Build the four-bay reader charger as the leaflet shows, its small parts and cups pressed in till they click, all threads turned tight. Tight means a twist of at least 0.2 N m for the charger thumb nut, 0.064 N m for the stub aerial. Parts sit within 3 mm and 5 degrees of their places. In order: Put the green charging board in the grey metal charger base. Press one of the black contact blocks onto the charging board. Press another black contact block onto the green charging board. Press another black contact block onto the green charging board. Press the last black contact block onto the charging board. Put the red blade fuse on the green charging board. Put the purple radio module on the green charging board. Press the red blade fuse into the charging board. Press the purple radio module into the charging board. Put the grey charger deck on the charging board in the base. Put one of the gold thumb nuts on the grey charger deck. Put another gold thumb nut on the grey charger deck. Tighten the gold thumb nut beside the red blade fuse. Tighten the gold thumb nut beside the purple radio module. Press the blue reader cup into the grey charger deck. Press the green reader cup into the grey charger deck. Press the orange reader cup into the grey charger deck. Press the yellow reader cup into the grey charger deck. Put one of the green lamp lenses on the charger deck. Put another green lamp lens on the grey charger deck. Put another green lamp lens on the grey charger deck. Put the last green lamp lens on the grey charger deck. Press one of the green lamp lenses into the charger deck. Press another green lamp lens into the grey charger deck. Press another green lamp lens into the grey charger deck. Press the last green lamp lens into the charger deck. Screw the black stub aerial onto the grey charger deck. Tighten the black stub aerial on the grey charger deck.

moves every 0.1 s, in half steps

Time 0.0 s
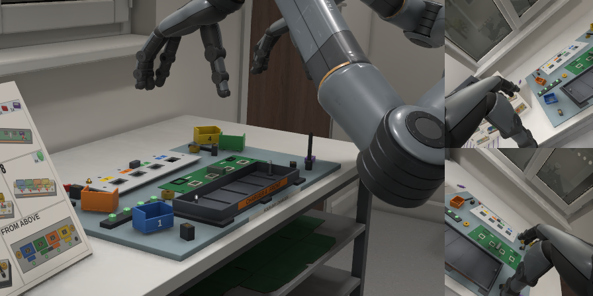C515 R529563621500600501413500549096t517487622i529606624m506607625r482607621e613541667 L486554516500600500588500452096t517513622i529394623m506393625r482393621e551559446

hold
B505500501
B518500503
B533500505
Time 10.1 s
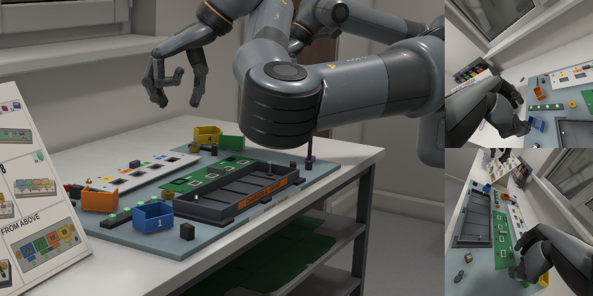C515 R530584658500600500408500460032t517523624i526571625m506571625r485571621e637557680 L479568558501600500600499503034t517483624i525432625m506432625r487460567e515550473

R536500507500474500500t500501500m500499500 L522550589500464500500t500489500e448482598
R536502507498474499500t501514497i499491498m500495499 L523550588500464500500t500492498i499507498m500506498r500500499e457482597
R534506506500474500500t500501500i500500499m500499500 L520552589502464501500t500499500i500501500m500501500e464480606
R534518506501474498500i500502500 L518554588500464500500t500498500i500501500m500501500e473474605
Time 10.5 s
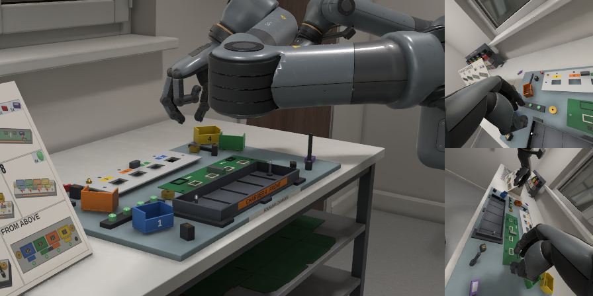C515 R538585659499600500418499442018t518531623i525564624m506567624r485569621e643557679 L484579578500600500595500531019t517473623i525437624m506437624r487460566e505547495

R534524506501474498500e517506496 L518552588500464500500t501483496i499507498m500507498r500500498e482470611
R534532506498474499500e519504494 L520550589500464500500t500499500i500499500m500499500r500500501e493476615
R534532506500474500500 L523550588502464501500t500503501r500500501e502486614
R535534504500474500500 L521552587502464501500e513492614
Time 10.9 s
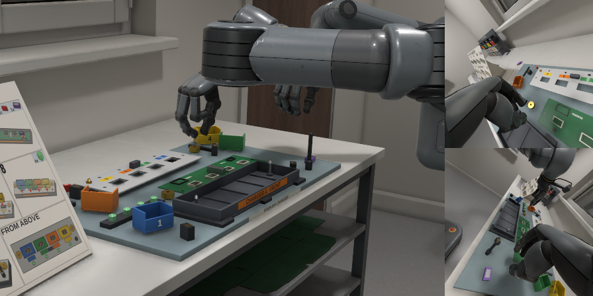C515 R545591661500600500432500427026t517526624i525568624m506568625r485569621e647558678 L488590597500600499583500556016t517469623i525437624m506437624r487460567e503541521

R530528505500476500500 L520552589501464498500e525480614
R526518505500480500500 L520552589501464498500e539476619
R520508503500486500500 L519548586502466501500e550480617
R512502502501492498500 L518548582502468501500e562488613
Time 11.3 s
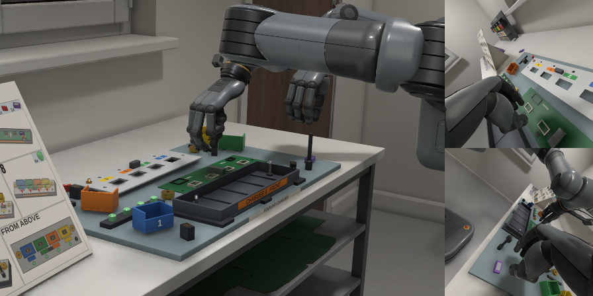C515 R551595662499600500443500417026t517525624i525568624m506568625r485569621e649559677 L492602617501600499565500576019t517471624i525435625m506435624r487460567e511537547

R506500500501496498500 L515548568502472501500e565502599
L509542550502480501500e555516570
L505532532502488501500e538522546
R499500497 L501520513502494501500
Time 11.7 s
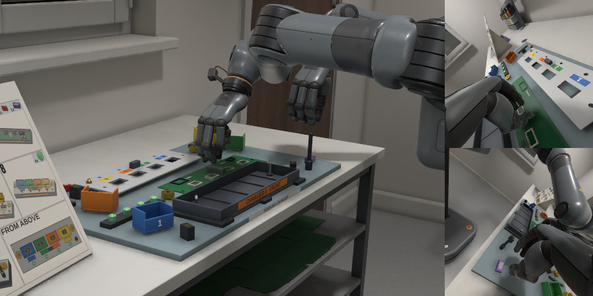C515 R552596662500600500445500416026t517525624i525568624m506568625r485569621e649559677 L495611629500600499552500586019t517471624i525435625m506435624r487460567e523540564

L499510502
L500504500
L500500500500500500500
hold
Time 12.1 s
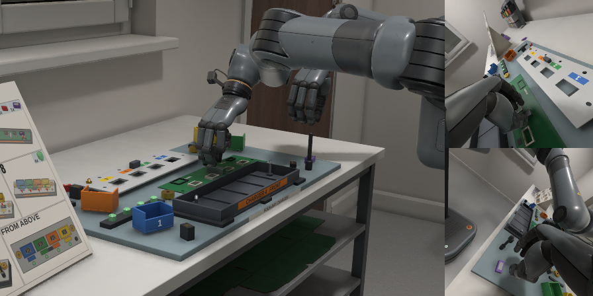C515 R551596662500600500445500417026t517525624i525568624m506568625r485569621e649559677 L495612629500600500551500586019t517471624i525435625m506435624r487460567e524541565

hold
hold
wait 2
L501502503
L502508507
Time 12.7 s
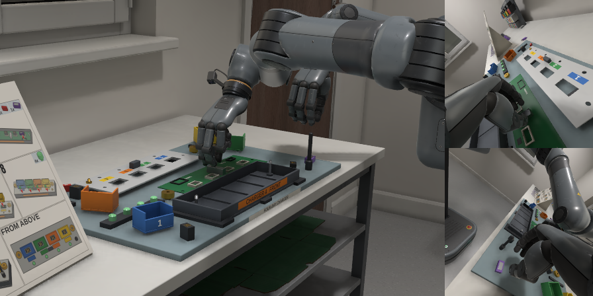C515 R551596662500600500445500417026t517525624i525568624m506568625r485569621e649559677 L495613629500600500551500586019t517471624i525435625m506435624r487460567e524541565

L502516507
L501524503t500496500i500502500m500502500
L500520500t500494500i500505500m500504500
L500514500m500504500
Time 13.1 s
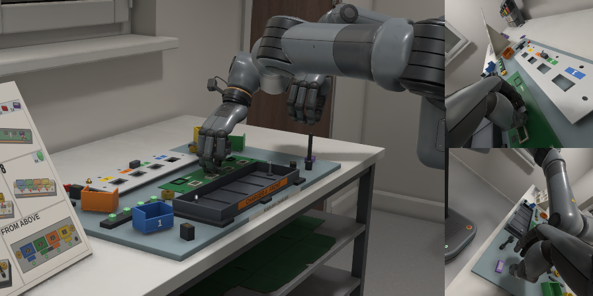C515 R551596662500600500445500417026t517525624i525568624m506568625r485569621e649559677 L495617630500600500551500586013t517467624i525438625m506438624r487460567e526544567

Lt500495500i500505500m500504500
Lt500494498i500503499m500501500
Lt502479492i499509496m500507496r500500498
Lt504467484i499516493m500514493r500500497
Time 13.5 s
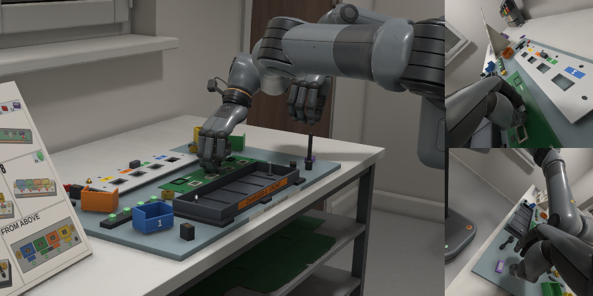C515 R552596662500600500445500417026t517525624i525568624m506568625r485569621e649559677 L495617630500600500551500586009t517465623i525440624m506440624r487459566e526545567

Lt505465482i499518492m500516492r500500497
Lr500500497
Li498519492r500500497
L500494500r500500497
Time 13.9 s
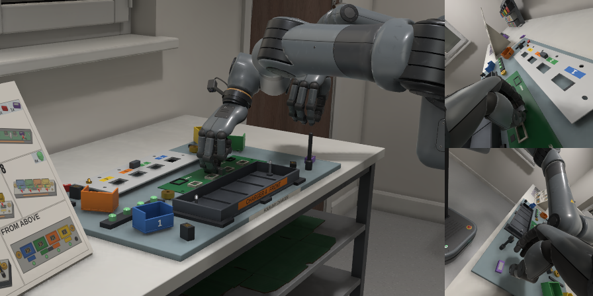C515 R552596662500600500445500417026t517525624i525568624m506568625r485569621e649559677 L495617630500600500551500586008t517464623i525440624m506440623r487459562e526545567

L500486500r500500497
L500464500
L501446498500502500500m500517492r500499497
L502438494500512500500
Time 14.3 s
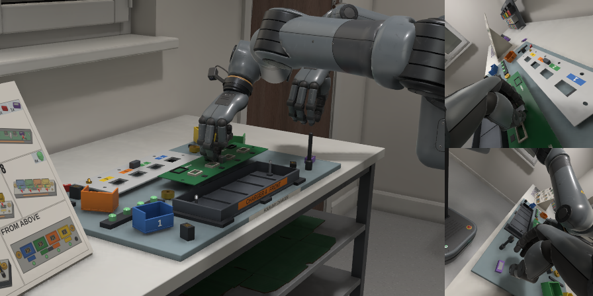C515 R552596662500600500445500417026t517525624i525568624m506568625r485569621e649559677 L495609630500600500552500585008t517464623i525440624m506440624r487459558e525541566

L504442489500526500500e473442469
L507460481500542500500r500499499e472426460
L512478474500556500500e468432448
L512492473500566500500
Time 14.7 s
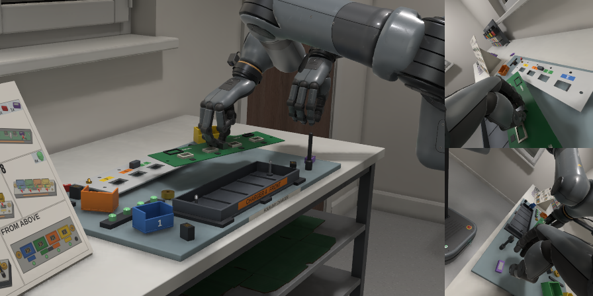C515 R552596662500600500445500417026t517525624i525568624m506568625r485569621e649559677 L497601626500600500579500561008t517464623i525440624m506440624r486458557e518527556

L513498471498570499500
L514500469499570497500
L515500471501570498500
L516500470500572500500
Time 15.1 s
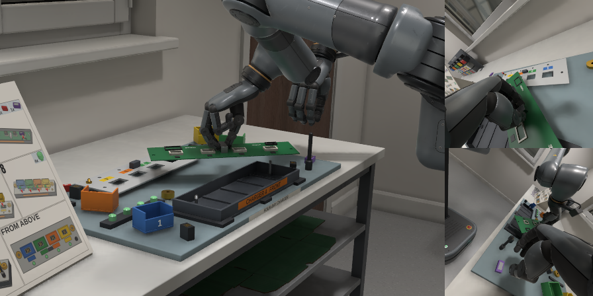C515 R551596662500600500445500417026t517525624i525568624m506568625r485569621e649559677 L500601620500600499599500512008t517464623i525440624m506440624r486458557e511521541

L516500470500572500500
L516500470501572498500
L515500471501572498500
L513498471501572498500e492492414
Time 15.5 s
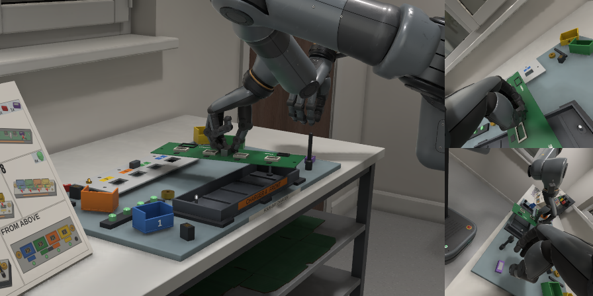C515 R551596662500600500445500417026t517525624i525568624m506568625r485569621e649559677 L503602613500600499590500457008t517464623i525440624m506440624r486458557e507518522

L513498471501572498500e498492416
L513498471503570499500e502496420
L513500471503570499500e507496426
L513500471500572500500e511492438
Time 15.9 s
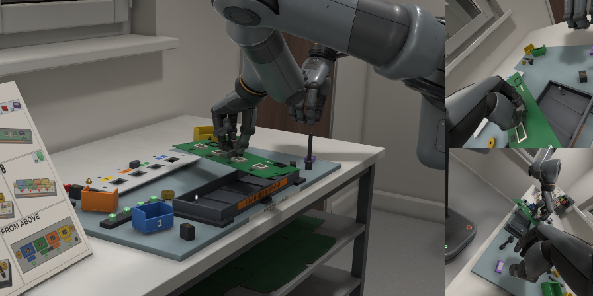C515 R551596662500600500445500417026t517525624i525568624m506568625r485569621e649559677 L506602607500600500555500416008t517464623i525440624m506440624r486458557e507517505

L513500471500572500500e516482452
L513500471501570498500e520466469
L512498473501570498500e525444497
L508498479500558500500e525436518
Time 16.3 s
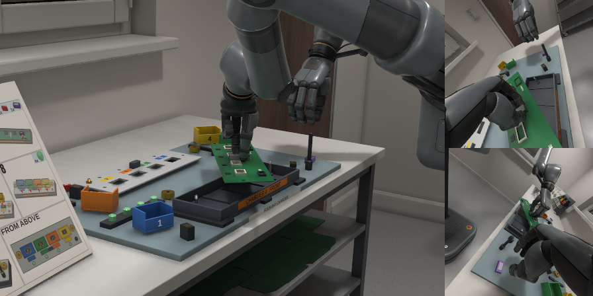C515 R551595662500600500445500417026t517525624i525568624m506568625r485569621e649559677 L510602600500600500505500400008t516464623i525440624m506440624r486458557e511510498

L502498484500544500500e518456520
L503498486500538500500e501502496
L508498484499542502500t507467483m500517491e485542473
L508500478497550501500e480560469
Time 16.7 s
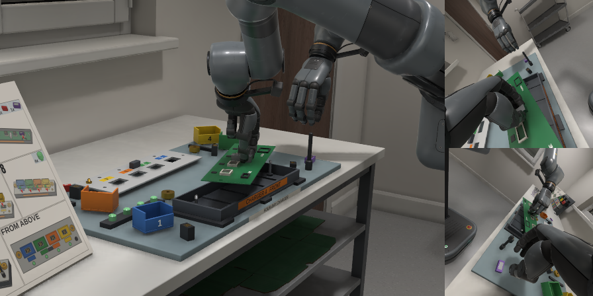C515 R552595662500600500445500417026t517525624i525568624m506568625r485569621e649559677 L511601597500600500473500404008t517464623i525440624m506440624r486458557e512509497

L510502478500552500500e482556478
L510510485501540498500e488540493
L505514491500524500500
L501516496
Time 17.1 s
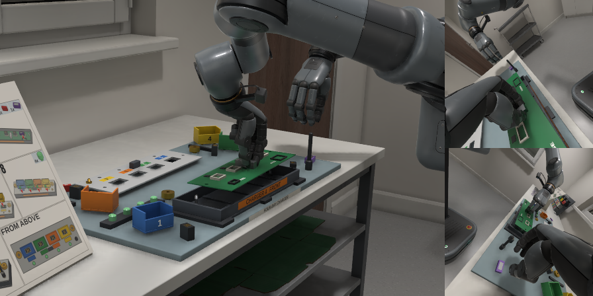C515 R551596662500600500445500417026t517525624i525568624m506568625r485569621e649559677 L512604594500600500450500414008t518464623i525440624m506440624r486458557e509518494

L501512498500504500500
hold
L500502500
hold
hold
